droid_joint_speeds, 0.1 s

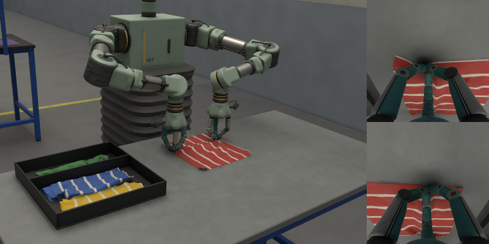R joints 85 33 -107 118 -130 89 89, 408 -126 15, 0 1 -100, -88 48 0, 0, tips 0 -4 146, 7 8 146, -8 1 140. L joints 83 29 -104 117 -132 93 94, 399 96 15, 0 0 -100, 86 51 0, 2, tips 0 4 146, 4 -9 146, -12 -5 144. Torso joints 395. Base. Camera 1596 -993 655, -75 57 -34, 59 80 4

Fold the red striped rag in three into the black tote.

[0.06, 0.00, 0.03, 0.03, 0.05, 0.04, -0.02, 0.84, 0.000, 0.000, 0.000, 0.000, 0.000, 0.000, 0.000, 0.000, 0.000, 0.06, 0.00, 0.03, 0.04, 0.04, 0.04, 0.00, 0.83, 0.000, 0.000, 0.000, 0.000, 0.000, 0.000, 0.000, 0.000, 0.000, 0.000, 0.000, 0.000, 0.00]
